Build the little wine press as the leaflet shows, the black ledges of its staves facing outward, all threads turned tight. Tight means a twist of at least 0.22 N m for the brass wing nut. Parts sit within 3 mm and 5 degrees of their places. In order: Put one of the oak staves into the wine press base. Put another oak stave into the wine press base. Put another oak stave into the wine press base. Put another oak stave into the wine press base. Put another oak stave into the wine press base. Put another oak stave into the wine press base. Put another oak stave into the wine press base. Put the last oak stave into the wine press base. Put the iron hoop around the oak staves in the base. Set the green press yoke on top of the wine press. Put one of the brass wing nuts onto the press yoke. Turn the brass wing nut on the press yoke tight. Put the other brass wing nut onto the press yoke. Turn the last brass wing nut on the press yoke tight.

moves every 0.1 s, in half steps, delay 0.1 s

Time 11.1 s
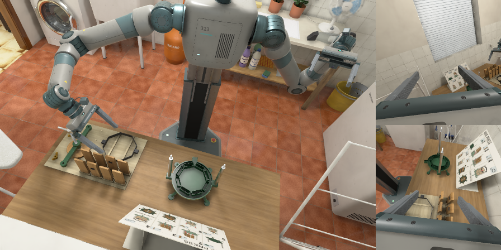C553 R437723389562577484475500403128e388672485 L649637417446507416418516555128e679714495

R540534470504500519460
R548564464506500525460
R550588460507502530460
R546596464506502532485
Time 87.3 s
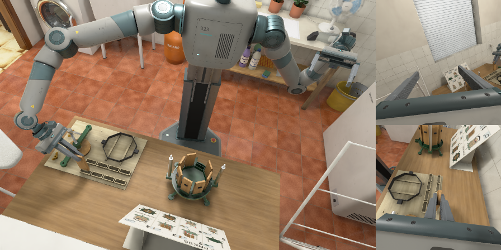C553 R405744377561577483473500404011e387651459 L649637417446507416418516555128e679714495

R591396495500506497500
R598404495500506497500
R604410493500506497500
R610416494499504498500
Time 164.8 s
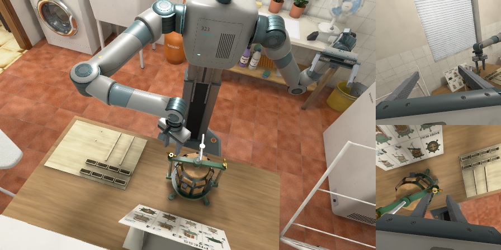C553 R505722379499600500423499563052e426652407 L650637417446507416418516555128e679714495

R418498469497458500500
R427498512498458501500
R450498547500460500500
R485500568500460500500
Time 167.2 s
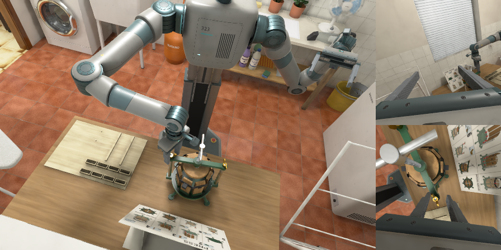C553 R507722368499600500438500422052e430647404 L650637417446507416418516555128e678714495

R444498467497460500500
R430498502497460500500
R436498532498458501500
R465500558500458500500
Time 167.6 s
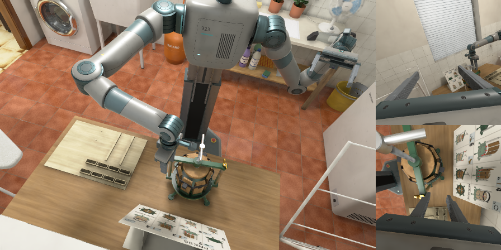C553 R500722360500600500459500409052e428646405 L650637417446507416418516555128e678714495

R502500570500458500500
R544500560500458500500
R572500537501458502500e545498467
R582500504501460502500
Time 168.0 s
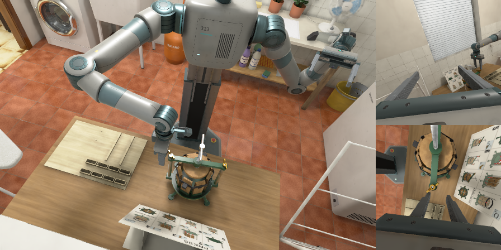C553 R498722370500600499484499401052e423646409 L649637417446507416418516555128e678714495

R575496480500462500500
R549484476502474499500
R522474486
R503476498
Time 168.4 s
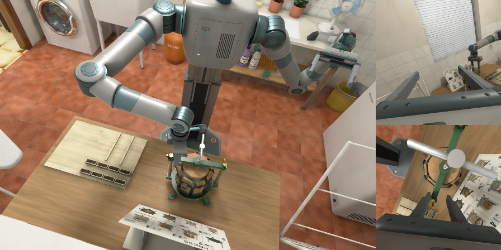C553 R511722369499600500507500400052e433645402 L650638417446507416418516555128e679714495

R497486502
R497494502
hold
hold
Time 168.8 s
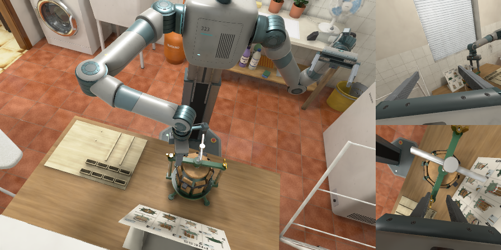C553 R512719368500600500509500400052e434644401 L649637417446507416418516555128e679714495

R472498523
R448498541
R448500538
R469500522
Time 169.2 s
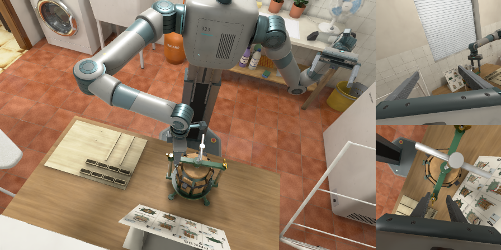C553 R509719371500600500509500400052e430644404 L650638417446507416418516555128e679714495

hold
hold
hold
hold
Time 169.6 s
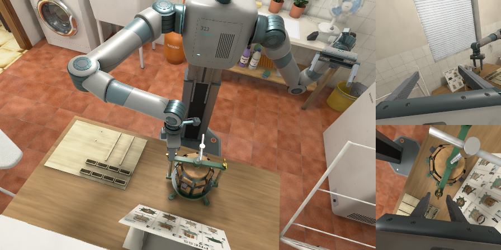C553 R505719373500600500509500400052e427644406 L649637417446507416418516555128e679714495

hold
hold
hold
R497498502
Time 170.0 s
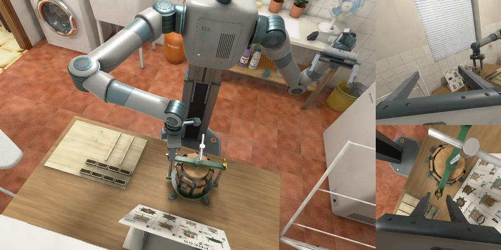C553 R505719373500600500509500400052e427644406 L650637417446507416418516555128e679714495

hold
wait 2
R500510503498498501482
R500524503
R501534502499496498500
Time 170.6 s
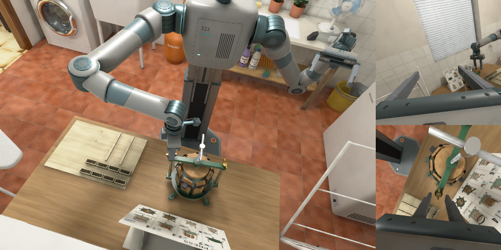C553 R505720374499600500509500400034e427644406 L649637417446507416418516555128e679714495

R500532500499496498500
R498522501
R500510503500498500500
hold
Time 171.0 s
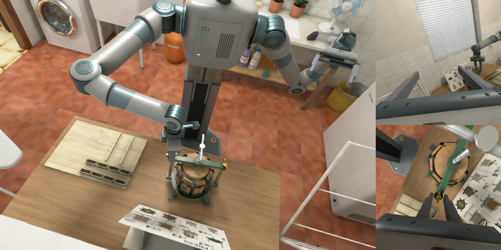C553 R505725373500600500511500401034e427647406 L649637417446507416418516555128e679714495

hold
hold
R497498502500500500466
hold
hold
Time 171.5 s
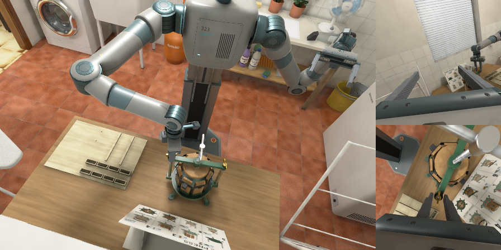C553 R505725373500600500511500401033e427647406 L650637417446507416418516555128e679714495

hold
R498498501500524500500
R498498501500568500500e500504500
R498498501499606498500
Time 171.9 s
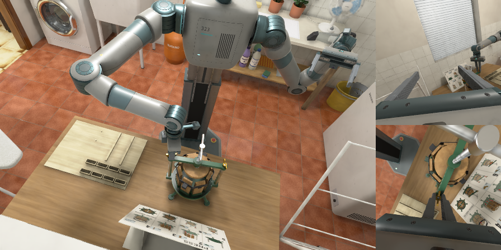C553 R505725373500600500508500400017e427648406 L650637417446507416418516555128e679714495

R498498501499626498500
R497498502499632498500
R497498502499632498500e500514503
R497498502499632498500
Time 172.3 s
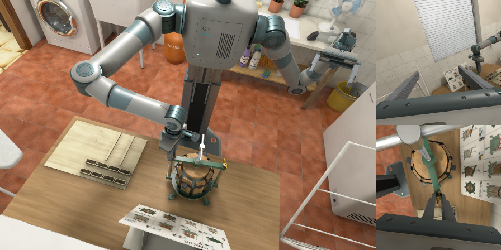C553 R505725373500600500441500419017e427650406 L650637417446507416418516555128e679714495

R498498504499632498500
R500498503499608498500
R500498503500564500500
R500498503500526500500
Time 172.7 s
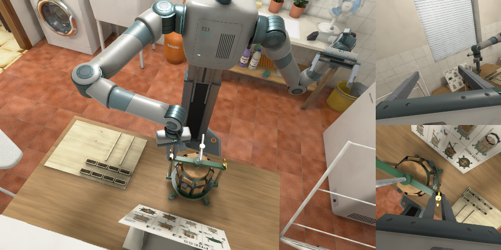C553 R505725373500600499401500484017e427653407 L650637417446507416418516555128e679714495

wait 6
R501500502
hold
hold
R501500502500524500500
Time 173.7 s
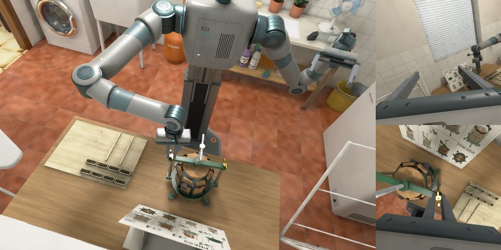C553 R505725373500600500400500496017e427653407 L649637417446507416418516555128e679714495

R501500502499550498500
R501500502499568498500e503508500
R501500504500568497500
R501500504502548499500
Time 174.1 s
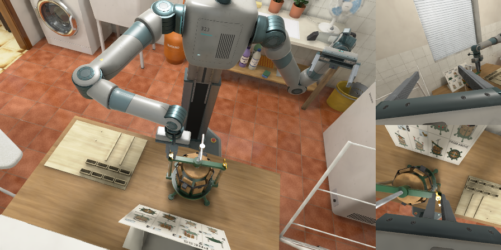C553 R505725373499600499402500519016e427654407 L649637417446507416418516555128e679714495

R501498504502526499528
hold
hold
R498500501
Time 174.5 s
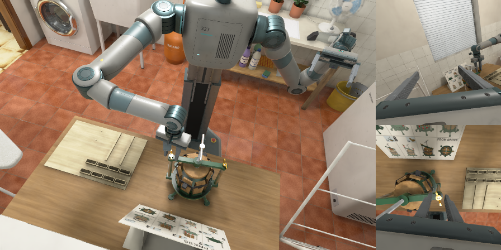C553 R505725373500600500408500538044e428655407 L649637417446507416418516555128e679714495

R498496501
R498480501
R497460502
R492442509
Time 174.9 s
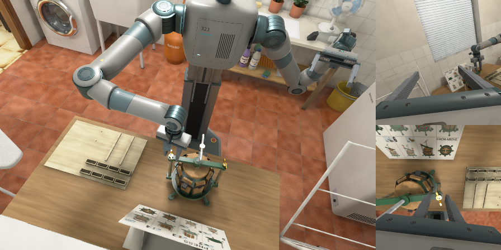C553 R506724373500600500408500539044e428654407 L650637417446507416418516555128e679714495

R483434517500500500540
R458436534500500500540
R433448551500500500538
R417464566e423474561
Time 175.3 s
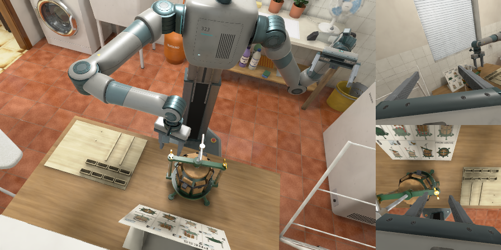C553 R503714376500600500408500539083e424649408 L650637417446507416418516555128e679714495

R411474571e421480571
R409484572e419482579
R412490570
R426494562
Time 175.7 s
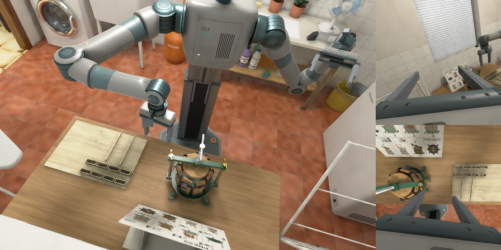C553 R487709387500600499408500539090e409645421 L649637417446507416418516555128e679714495

R442498550
R465500530
hold
hold
